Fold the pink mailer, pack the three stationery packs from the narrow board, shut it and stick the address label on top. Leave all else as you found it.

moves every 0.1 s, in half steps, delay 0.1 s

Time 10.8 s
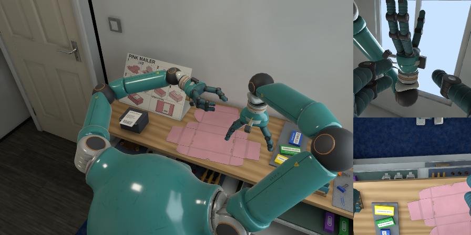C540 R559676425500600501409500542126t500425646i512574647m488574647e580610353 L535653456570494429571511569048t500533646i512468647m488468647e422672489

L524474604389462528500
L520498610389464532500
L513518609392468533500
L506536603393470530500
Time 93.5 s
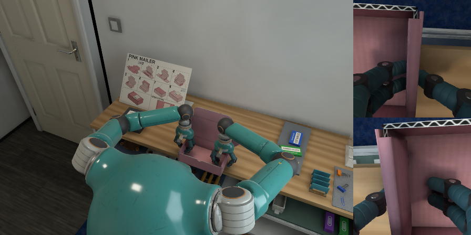C540 R552761474504600499410504542039t500471645i512526646m488527646e591695413 L507758494500600500410500543004t500510643i512489645m488489645e433708481

Ri500507502
Rm500505502
hold
Ri500508502
Rm500505502 L502500499
hold
Ri500508502m500505502 L502500499t500483492i500513495m500512495
Rm500506502
Ri500509502
L502502499t500482491m500513495
L502508499
L502516499
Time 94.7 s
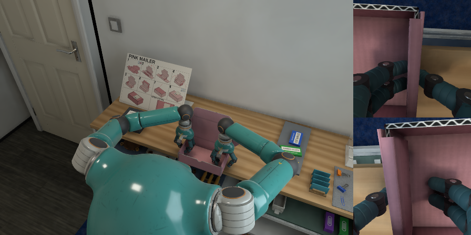C540 R552761474504600499410504542040t500471645i512527646m488528646e591695413 L507759494500600500410500543004t500511644i512490645m488490645e433708481

Ri500509502 L502518499
L500522500
L500522500
Ri500509503
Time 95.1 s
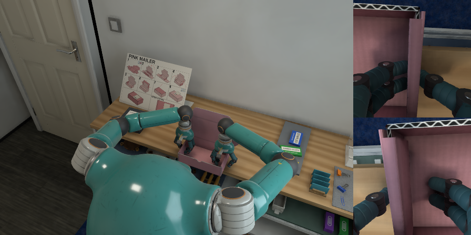C540 R552761474504600499410504543040t500471645i512527646m488528646e591695413 L507760494501600500410500543003t500511643i512490645m488490645e433708481

Ri500510503m500505503
hold
hold
hold
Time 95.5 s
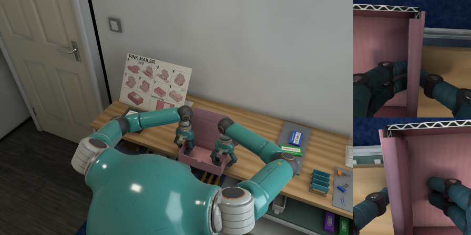C540 R552761474504600499410504543040t500471645i512527647m488528647e591695413 L507760494501600500410500543003t500511643i512490645m488490645e433708481

Rm500506502
L502514499
Ri500511502 L500504500
L500500500t500491496i500507497m500507497
Lt500500499i500501500m500501500
